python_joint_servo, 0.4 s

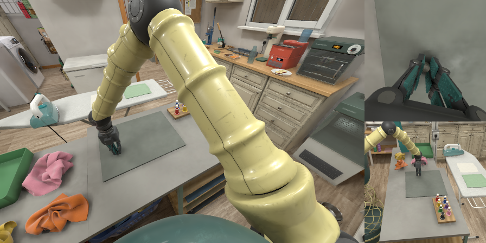R joints 129 -10 33 96 -32 -39 58, 692 142 29, 1 0 -100, -5 -100 0, 13. Torso joints 568. Base. Camera 129 -31 626, 71 -28 -65, -37 -93 0
arm.servo_j([2.251, -0.171, 0.577, 1.683, -0.567, -0.682, 1.011])
arm.gripper.move(0.013)
torso.move(0.568)
base.move(0.000, 0.000, 0.000)

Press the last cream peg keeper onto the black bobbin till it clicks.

arm.servo_j([2.279, -0.123, 0.577, 1.699, -0.569, -0.710, 0.981])
arm.gripper.move(0.000)
